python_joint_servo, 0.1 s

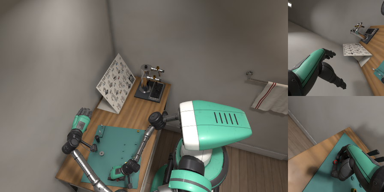R joints 61 2 -86 89 19 -77 69, 429 169 793, 0 0 -100, 94 33 0, 10, tips 17 29 106, 17 65 108, 6 43 74, -10 40 66, -21 39 59. L joints 89 30 -57 66 122 -60 -76, 642 30 1162, 42 -50 -76, 14 86 -49, 96, tips 15 12 123, 21 -106 124, 4 -106 125, -13 -107 122, -28 -104 102. Torso joints 250. Base. Camera 169 501 2084, 18 -62 -76, -95 -30 2
right.servo_j([1.056, 0.043, -1.498, 1.557, 0.337, -1.342, 1.210])
right.gripper.move(0.010)
right.move_thumb(0.017, 0.029, 0.106)
right.move_index(0.017, 0.065, 0.108)
right.move_middle(0.006, 0.043, 0.074)
right.move_ring(-0.010, 0.040, 0.066)
right.move_little(-0.021, 0.039, 0.059)
left.servo_j([1.550, 0.525, -0.997, 1.146, 2.124, -1.049, -1.323])
left.gripper.move(0.096)
left.move_thumb(0.015, 0.012, 0.123)
left.move_index(0.021, -0.106, 0.124)
left.move_middle(0.004, -0.106, 0.125)
left.move_ring(-0.013, -0.107, 0.122)
left.move_little(-0.028, -0.104, 0.102)
torso.move(0.250)
base.move(0.000, 0.000, 0.000)

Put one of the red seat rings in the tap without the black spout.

right.gripper.move(0.006)
right.move_thumb(0.017, 0.031, 0.106)
right.move_index(0.019, 0.060, 0.108)
right.move_ring(-0.010, 0.040, 0.065)
